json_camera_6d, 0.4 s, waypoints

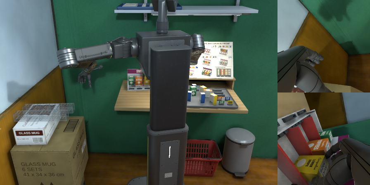R 71 -137 2107, -10 58 80, -99 -8 -7, 25, tips 13 14 105, 13 65 105, 5 37 53, -8 36 47, -18 35 43. L -350 -58 1691, 1 92 40, 60 31 -73, 81, tips 13 10 103, 18 -89 104, 3 -90 105, -11 -90 102, -24 -88 86. Base. Camera 802, 0 -92 -40
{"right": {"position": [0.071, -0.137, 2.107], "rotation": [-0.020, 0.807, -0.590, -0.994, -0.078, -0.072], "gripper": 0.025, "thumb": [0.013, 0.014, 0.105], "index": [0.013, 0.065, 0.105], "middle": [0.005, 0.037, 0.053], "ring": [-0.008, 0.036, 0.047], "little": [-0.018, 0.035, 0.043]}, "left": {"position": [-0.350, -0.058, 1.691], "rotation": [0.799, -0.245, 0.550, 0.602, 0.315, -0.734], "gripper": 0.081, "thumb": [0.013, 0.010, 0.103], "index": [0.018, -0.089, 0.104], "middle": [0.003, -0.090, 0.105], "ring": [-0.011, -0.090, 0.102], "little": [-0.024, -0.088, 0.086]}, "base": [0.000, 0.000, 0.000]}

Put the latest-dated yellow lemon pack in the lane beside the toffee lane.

{"right": {"position": [0.071, -0.134, 2.108], "rotation": [-0.024, 0.806, -0.592, -0.994, -0.080, -0.068], "gripper": 0.010, "thumb": [0.014, 0.028, 0.102], "index": [0.014, 0.052, 0.103], "middle": [0.005, 0.037, 0.053], "ring": [-0.008, 0.035, 0.047], "little": [-0.018, 0.034, 0.044]}, "left": {"position": [-0.350, -0.058, 1.691], "rotation": [0.799, -0.244, 0.550, 0.602, 0.316, -0.733], "gripper": 0.081, "thumb": [0.013, 0.010, 0.103], "index": [0.018, -0.089, 0.104], "middle": [0.003, -0.090, 0.105], "ring": [-0.011, -0.090, 0.102], "little": [-0.024, -0.088, 0.086]}, "base": [0.000, 0.000, 0.000]}
